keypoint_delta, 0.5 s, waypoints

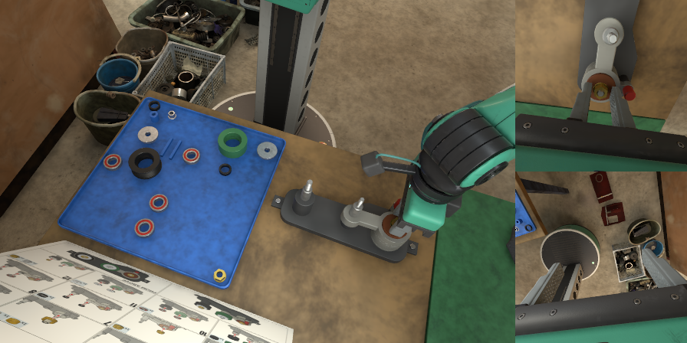R -435 311 689, 0 100 0, -90 0 44, 110. L 258 552 249, 0 100 0, 37 0 93, 26. Camera 1472, 3 85 52, 100 -4 0

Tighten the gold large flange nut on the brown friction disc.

R500500500500500500500500500 L499500500491499476511500524
